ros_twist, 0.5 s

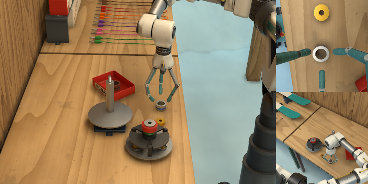R 438 -102 57, 0 0 -100, 80 -61 0, 56, tips 0 -35 199, 30 17 199, -30 17 199. Camera 689 1416 1082, -9 -83 -55, -100 9 2

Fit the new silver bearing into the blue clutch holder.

twist: {linear: {x: 0.000, y: 0.000, z: -0.009}, angular: {x: 0.00, y: 0.00, z: 0.00}}
gripper: {position: 0.056}
thumb: {thumb_x: 0.000, thumb_y: 0.000, thumb_z: 0.000}
index: {index_x: 0.000, index_y: 0.000, index_z: 0.000}
middle: {middle_x: 0.000, middle_y: 0.000, middle_z: 0.000}
